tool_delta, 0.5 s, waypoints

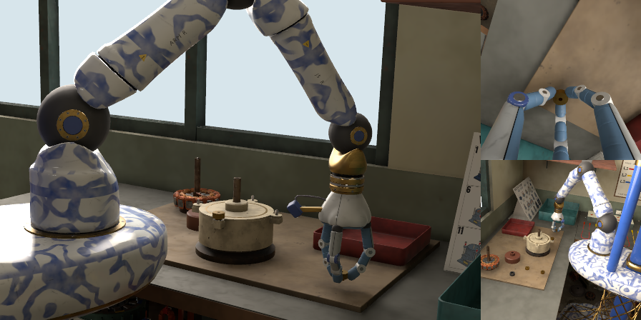R 193 429 1213, -1 100 0, 44 0 90, 18, tips 0 -18 146, 15 8 146, -15 8 146. Base. Camera 473, 1 19 98, 100 -3 0

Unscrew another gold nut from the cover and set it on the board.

R495497521500499509485t500512494i485491491m516491491 B500500500
